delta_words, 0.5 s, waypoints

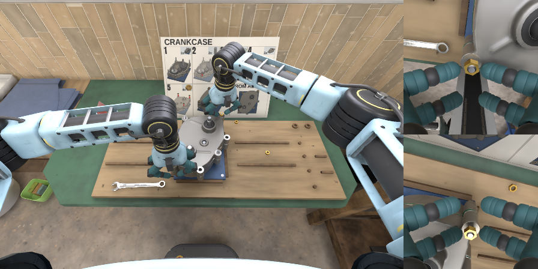R 64 501 446, -2 100 8, 97 0 24, 18, tips 19 -17 109, 19 17 109, -19 17 109, -19 -17 109. L -78 500 216, 1 100 -9, 99 0 15, 18, tips 19 17 109, 19 -17 109, -19 -16 109, -19 16 109. Base. Head 0 55. Camera 605, 0 82 57, 100 0 0

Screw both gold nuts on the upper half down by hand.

R left 2 down 2 ccw 4 close 2t500503500i500497500m500497500r500503500 L right 1 down 3 ccw 4 close 1t500497500i500502500m500502500r500498500 B500500500 E500500
